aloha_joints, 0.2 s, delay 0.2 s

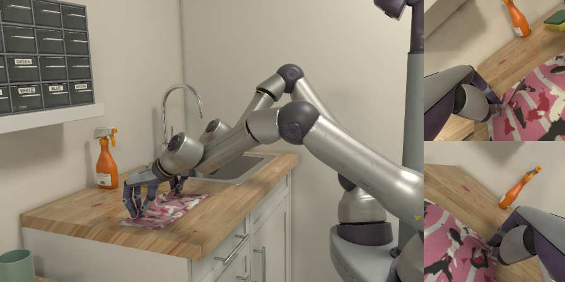R joints 4 23 121 -116 36 122, 588 -332 29, 18 -10 -98, 85 -48 20, 0, tips 17 43 137, 23 55 138, 5 53 138, -12 53 134. L joints -31 56 76 -62 15 51, 682 -129 30, 18 -11 -98, -85 48 -21, 0, tips 15 -46 137, 23 -57 139, 6 -57 139, -12 -53 134. Camera 548 924 411, -7 -98 -18, -100 8 -4
[-0.538, 0.984, 1.329, -1.090, 0.260, 0.885, 0.00, 0.015, -0.046, 0.137, 0.023, -0.057, 0.139, 0.006, -0.057, 0.139, -0.012, -0.053, 0.134, 0.069, 0.399, 2.104, -2.033, 0.628, 2.127, 0.00, 0.017, 0.043, 0.137, 0.023, 0.055, 0.138, 0.005, 0.053, 0.138, -0.012, 0.053, 0.134]

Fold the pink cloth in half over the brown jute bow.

[-0.536, 1.005, 1.301, -1.076, 0.261, 0.868, 0.00, 0.020, -0.077, 0.122, 0.021, -0.038, 0.130, 0.005, -0.045, 0.133, -0.012, -0.053, 0.134, 0.081, 0.414, 2.093, -2.055, 0.624, 2.142, 0.00, 0.020, 0.075, 0.123, 0.021, 0.037, 0.130, 0.005, 0.043, 0.133, -0.013, 0.054, 0.134]
